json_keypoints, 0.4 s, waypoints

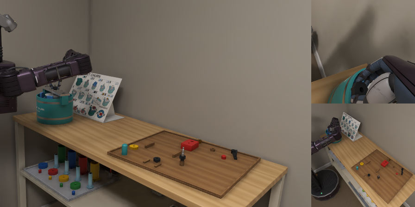R 382 139 228, 1 1 -100, -61 79 0, 21, tips 14 22 105, 20 54 106, 5 56 105, -9 36 47, -18 35 42. Base. Camera -293 -1445 547, 65 72 -22, 75 -66 7
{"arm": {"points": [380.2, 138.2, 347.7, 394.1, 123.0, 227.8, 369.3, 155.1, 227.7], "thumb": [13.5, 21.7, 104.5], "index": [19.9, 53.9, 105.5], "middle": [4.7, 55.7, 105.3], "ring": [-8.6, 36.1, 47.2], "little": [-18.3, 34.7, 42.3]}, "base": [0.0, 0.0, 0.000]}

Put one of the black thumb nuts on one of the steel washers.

{"arm": {"points": [425.8, 129.0, 345.7, 435.5, 120.4, 225.7, 419.7, 140.9, 225.7], "thumb": [15.2, 42.6, 97.5], "index": [18.3, 43.5, 102.3], "middle": [4.5, 44.3, 100.8], "ring": [-7.9, 34.5, 47.5], "little": [-18.1, 34.7, 42.2]}, "base": [0.1, 0.7, -0.001]}
